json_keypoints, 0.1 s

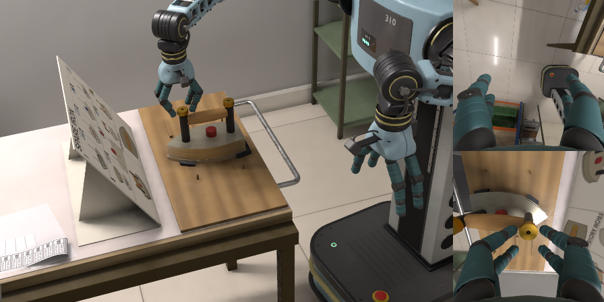R 564 -205 152, 0 0 -100, 99 -11 0, 33, tips 19 -25 131, 19 25 131, -19 24 131, -19 -24 131. L 412 410 277, 0 0 -100, 0 -100 0, 112, tips 19 66 131, 19 -66 131, -19 -66 131, -19 66 131. Base. Camera 1033 1129 1057, -32 -73 -60, -90 44 -6
{"right": {"points": [564.7, -204.9, 272.4, 537.8, -201.8, 152.5, 590.8, -207.7, 152.3], "thumb": [18.8, -24.7, 130.9], "index": [18.6, 24.9, 131.3], "middle": [-18.6, 24.3, 130.9], "ring": [-18.6, -24.5, 130.9]}, "left": {"points": [412.5, 410.0, 397.3, 412.2, 344.0, 277.4, 412.2, 475.7, 277.2], "thumb": [18.6, 66.1, 131.1], "index": [18.6, -66.1, 131.0], "middle": [-18.6, -66.1, 131.0], "ring": [-18.6, 66.1, 131.0]}, "base": [0.0, 0.0, 0.000]}

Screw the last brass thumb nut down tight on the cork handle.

{"right": {"points": [572.3, -203.3, 272.8, 551.3, -212.2, 152.8, 594.2, -194.8, 152.9], "thumb": [18.8, -22.7, 130.9], "index": [18.6, 21.8, 131.3], "middle": [-18.6, 22.3, 130.9], "ring": [-18.6, -22.5, 130.9]}, "left": {"points": [412.3, 410.3, 397.3, 412.1, 344.2, 277.5, 412.1, 475.9, 277.2]}}
